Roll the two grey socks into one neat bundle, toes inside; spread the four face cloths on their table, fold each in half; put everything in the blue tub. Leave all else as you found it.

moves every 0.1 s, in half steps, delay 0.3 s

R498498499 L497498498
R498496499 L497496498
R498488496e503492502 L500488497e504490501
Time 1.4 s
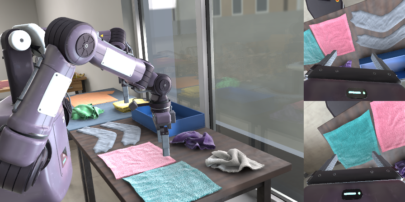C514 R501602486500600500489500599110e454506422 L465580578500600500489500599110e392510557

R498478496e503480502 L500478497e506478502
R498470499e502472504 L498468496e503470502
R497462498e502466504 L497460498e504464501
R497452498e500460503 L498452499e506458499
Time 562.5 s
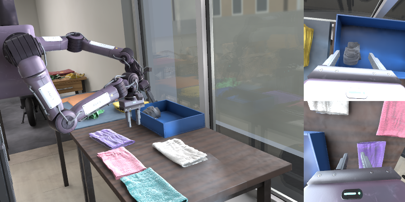C514 R469617593500600500419500442040e405585534 L489607674536591519545500411091e394516665

L462492475494466505500
L458494472493466507496
L458494469491466506500
L457494471491466506495e502498501
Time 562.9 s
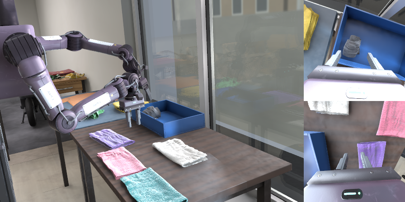C514 R470617594500600500419500442040e405585534 L483604670529593521565497424082e393515666

L455496470491468506500
L455496470493468507496
L458498469493466507500
L461498469492466504495e504500498
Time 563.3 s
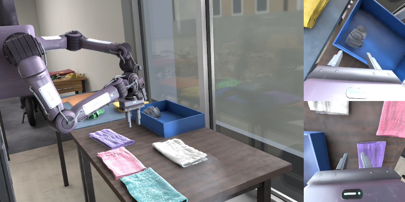C514 R469617593500600500419500442040e405585534 L474603664519596521583495444073e392515667

L461500469492466504500e504492498
Re503496502 L460504471491466506495e505488494
R498500499499500502500e505500504 L462510467491468506500e505492494
R497502498498500503500e509500509 L462512467491468506495e505496494
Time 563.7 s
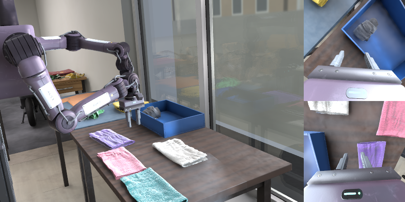C514 R470617594500600500419500442040e405585534 L465603657511598518594496467064e391515668

R495502496498500503500 L462518467491466506500e504496495
R492506497496500505500 L465520467492466504495e504502495
R491508496496500505500e506496505 L463522466494466505500e504504495
R491510496498500503497e502496504 L463526466491466506495e504504495
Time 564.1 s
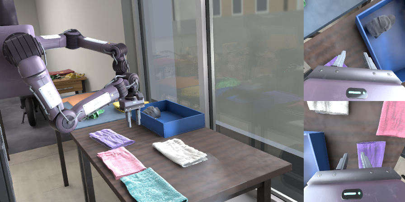C514 R469617593498600499419498442040e405585535 L457605650502599513600499492054e391513668

R489512495498500503500 L465528467491468506500e503504500
R489514495498500503500 L464528469491468506495e500506500
R489514495498498503500 L464530469491466506500e499514504
R486514495496498505500 L465530470492466504500e491530509
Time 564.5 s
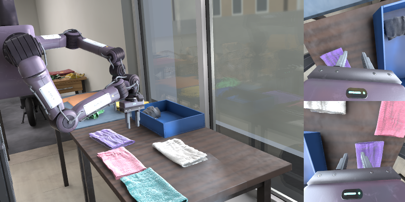C514 R468619593495600496419494442040e405585535 L449610643496600507598503519044e391512668

R486516495496500505500 L467532471492472504500e491532509
R486516495498500503500 L467534474495476504496
R486516492498500503500 L469538475495478504500
R487514493498500503500 L470538476495480504500
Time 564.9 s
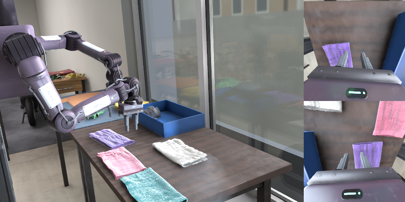C514 R466622592492600494420490441037e404585535 L442617636491600499590509543039e390516669

R491510496 L481522486496488502500
hold
hold
hold
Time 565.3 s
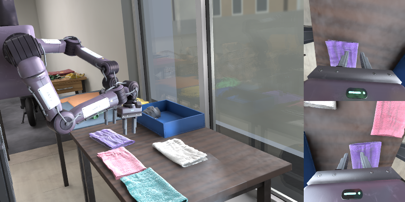C514 R463626591489599492420487442037e403586534 L435626631489599493581513557035e387522671

hold
R501514498 L498516499
R500530500 L498532499
R498532499 L498534499
R498528499 L501526498
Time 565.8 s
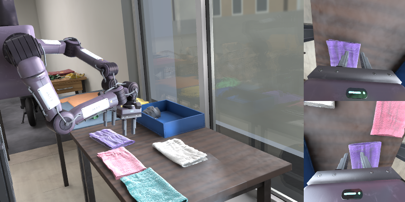C514 R462627591489599492420486442037e403586534 L434626630489599492580514558035e387523671

R498520499 L500520497
R498514499500500500491 L498514499501500498492
R497506498 L495506496
R494500495500500500483 L494500495500500500484
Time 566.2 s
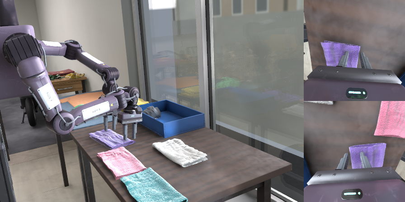C514 R463632591489599492420486442037e402586534 L434633631488599491580514558035e388527670

R491500491 L490500493
R490500490500500500490 L489498492500500500477
R489498492 L490498493
R492500494 L492500497
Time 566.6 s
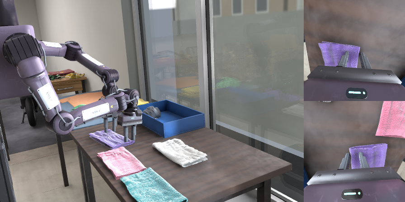C514 R462635591489599492420486442029e402586533 L434635630489599492580514558035e388528669

L495500496
L497500498
hold
R497498498500500500494 L498500499500500500494
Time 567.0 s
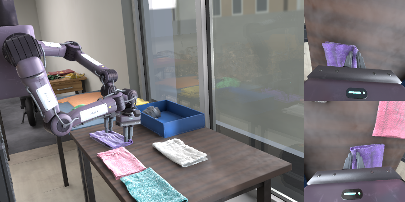C514 R460635590489599492420486442012e400587532 L432635629489599492580514558012e387528670

R498498499500500500494 L498500499500500500494
R498500499500500500494 L498500499500500500494
L498500499500500500495
hold
hold
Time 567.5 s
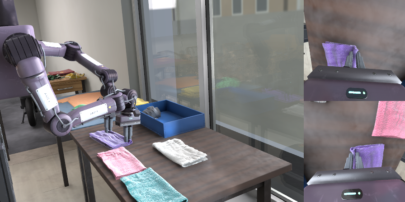C514 R460635590489599492420486442007e400587532 L432635629489599491580514558009e387528670

hold
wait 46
R492490494504502495500 L492490494505502494500
R485478489507504490500 L485478489507502490500
R485472487508504489490 L484470488508504489500
